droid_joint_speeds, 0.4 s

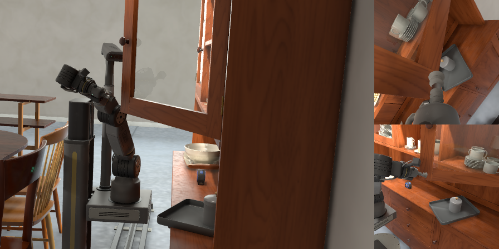R joints 102 29 -19 40 83 102 144, 57 -531 1250, 88 -32 -34, -46 -70 -54, 40. Torso joints 292. Base. Camera 274 -2138 1420, 3 99 -15, 100 -2 6

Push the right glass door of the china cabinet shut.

[-0.17, -0.26, -0.02, 0.40, -0.13, -0.09, -0.12, 0.00, 0.000, 0.000, 0.000, 0.000]
